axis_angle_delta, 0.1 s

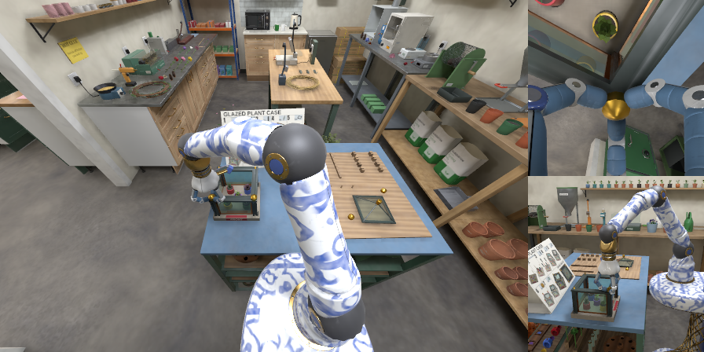R 399 349 1043, 0 1 -100, -100 1 0, 19, tips 0 -18 131, 15 9 132, -15 9 132. Base. Head 0 49. Camera 18 151 1605, 66 0 -75, 0 -100 0

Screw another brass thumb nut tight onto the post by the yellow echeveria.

position: 0.0 0.0 -0.1; rotation: -0.04 0.00 -1.00 6.0; gripper: 0.4; thumb: 0.0 0.3 -0.2; index: -0.7 -0.2 -0.3; middle: 0.8 -0.5 -0.5
head: -0.1 0.0
